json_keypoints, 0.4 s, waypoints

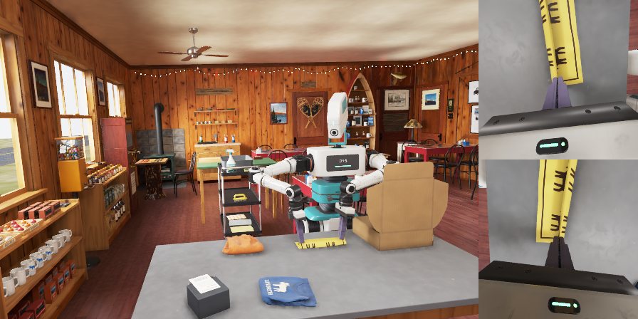R 428 -351 41, 2 14 -99, 100 0 2, 2. L 426 -139 41, 2 -14 -99, -100 0 -2, 2. Base. Camera 1912 -830 672, -98 12 -13, 12 99 -4
{"right": {"points": [424.9, -367.9, 159.9, 416.6, -351.2, 40.8, 438.5, -351.3, 41.3]}, "left": {"points": [423.7, -122.1, 159.9, 415.4, -138.7, 40.8, 437.2, -138.6, 41.3]}, "base": [0.0, 0.0, 0.000]}

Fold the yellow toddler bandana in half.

{"right": {"points": [443.9, -367.5, 142.3, 433.0, -351.2, 23.2, 458.1, -351.1, 23.6]}, "left": {"points": [443.1, -122.6, 141.9, 434.1, -138.8, 22.9, 454.1, -138.8, 23.0]}}
